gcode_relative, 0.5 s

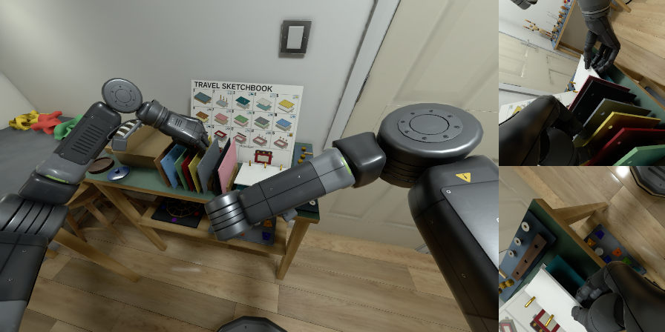R 499 1 868, 98 -13 -14, -16 -16 -97, 0, tips 16 41 124, 21 56 125, 5 53 125, -13 50 121, -28 52 109. L 576 197 939, 41 -6 -91, 14 99 0, 1, tips 15 -35 125, 16 -58 126, 7 -44 74, -10 -41 66, -22 -39 60. Base. Head 4 33. Camera 174 8 1258, 73 6 -68, 7 -100 -1

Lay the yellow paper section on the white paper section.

T1 G91 G1 X-0.2 Y-0.5 Z-3.5 A-0.1 B0.6 C-0.1 S0.2
T1 M100 (thumb) 0.7 -8.7 4.1
T1 M100 (index) 0.7 6.7 2.5
T1 M100 (middle) -0.2 2.1 1.1
T1 M100 (ring) 0.0 1.2 0.9
T2 G91 G1 X-0.5 Y-0.2 Z-5.0 A0.0 B0.0 C0.0 S0.2
T2 M100 (thumb) -1.0 -4.3 -0.5
T2 M100 (index) 0.9 4.3 -0.3
